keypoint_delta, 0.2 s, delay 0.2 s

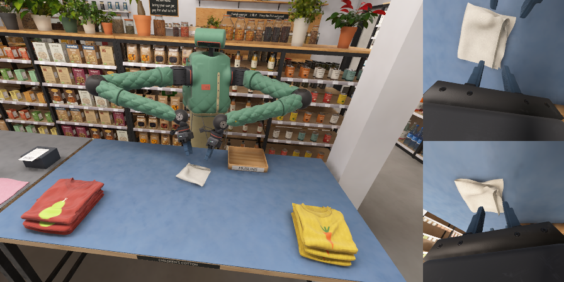R -97 620 960, 27 89 -36, 28 29 92, 40. L 10 620 925, -30 93 -20, 28 29 92, 40. Base. Camera 711, 2 49 87, 100 -5 0

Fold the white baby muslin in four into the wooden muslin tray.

R493498456502512522504499515 L491499451509500524504511522 B500500500
